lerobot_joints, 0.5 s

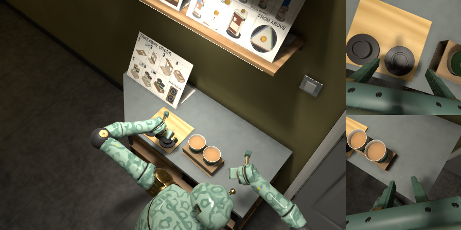R joints 121 9 -75 107 -127 101 14, 489 96 225, 26 37 -89, 82 -58 0, 36. L joints 70 124 -66 133 -109 57 23, 383 514 90, 34 11 -93, 33 -94 1, 106. Torso joints 109. Base. Camera -121 -254 1615, 33 46 -82, 81 -59 -1
{"right_j1.pos": 120.6, "right_j2.pos": 8.7, "right_j3.pos": -74.7, "right_j4.pos": 107.4, "right_j5.pos": -127.3, "right_j6.pos": 101.1, "right_j7.pos": 14.0, "right_grip.pos": 33, "left_j1.pos": 70.4, "left_j2.pos": 124.4, "left_j3.pos": -66.1, "left_j4.pos": 132.6, "left_j5.pos": -109.4, "left_j6.pos": 57.1, "left_j7.pos": 22.7, "left_grip.pos": 96, "t1.pos": 109.2, "forward.pos": 0.0, "left.pos": 0.0, "turn_left.pos": 0.0}

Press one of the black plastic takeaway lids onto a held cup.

{"right_j1.pos": 120.7, "right_j2.pos": 8.7, "right_j3.pos": -74.7, "right_j4.pos": 107.4, "right_j5.pos": -127.4, "right_j6.pos": 101.1, "right_j7.pos": 14.0, "right_grip.pos": 33, "left_j1.pos": 70.0, "left_j2.pos": 124.5, "left_j3.pos": -67.2, "left_j4.pos": 132.5, "left_j5.pos": -111.6, "left_j6.pos": 57.1, "left_j7.pos": 26.9, "left_grip.pos": 96, "t1.pos": 109.2, "forward.pos": 0.1, "left.pos": 0.0, "turn_left.pos": 0.0}
